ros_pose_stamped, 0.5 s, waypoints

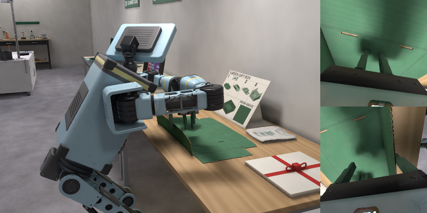R 403 -10 883, 8 0 -100, -100 1 -8, 110. L 487 97 816, 1 -21 -98, 100 1 0, 30. Base. Camera -182 -1409 1404, 30 91 -27, 95 -32 -1
right_pose: {position: {x: 0.4026, y: -0.0100, z: 0.8828}, orientation: {x: -0.702, y: 0.711, z: -0.026, w: 0.028}}
right_gripper: {position: 0.1100}
left_pose: {position: {x: 0.4870, y: 0.0974, z: 0.8165}, orientation: {x: 0.699, y: 0.707, z: -0.074, w: 0.078}}
left_gripper: {position: 0.0305}
base: {forward: 0.0000, left: 0.0000, turn_left: 0.000}

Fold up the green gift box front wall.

right_pose: {position: {x: 0.4026, y: -0.0100, z: 0.8949}, orientation: {x: -0.704, y: 0.710, z: -0.019, w: 0.022}}
left_pose: {position: {x: 0.4871, y: 0.0974, z: 0.8075}, orientation: {x: 0.699, y: 0.707, z: -0.075, w: 0.075}}
left_gripper: {position: 0.0303}
base: {forward: -0.0001, left: 0.0000, turn_left: 0.000}
